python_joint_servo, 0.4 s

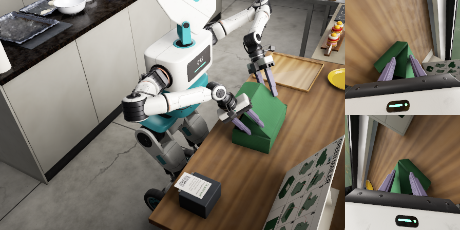R joints 131 59 -121 124 -86 48 -58, 486 -154 941, 48 39 -79, -67 -41 -61, 50. L joints 119 49 -104 131 -104 60 -23, 458 86 940, 54 -33 -77, 73 -28 63, 50. Torso joints 240. Base. Camera 833 -1143 1869, -47 61 -63, 83 55 -8
right.servo_j([2.289, 1.025, -2.112, 2.159, -1.502, 0.843, -1.013])
right.gripper.move(0.050)
left.servo_j([2.069, 0.850, -1.812, 2.293, -1.811, 1.046, -0.409])
left.gripper.move(0.050)
torso.move(0.240)
base.move(0.000, 0.000, 0.000)

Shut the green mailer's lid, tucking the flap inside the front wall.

right.servo_j([2.268, 0.927, -2.137, 2.150, -1.626, 0.862, -0.849])
left.servo_j([2.074, 0.865, -1.809, 2.298, -1.799, 1.049, -0.422])
left.gripper.move(0.044)
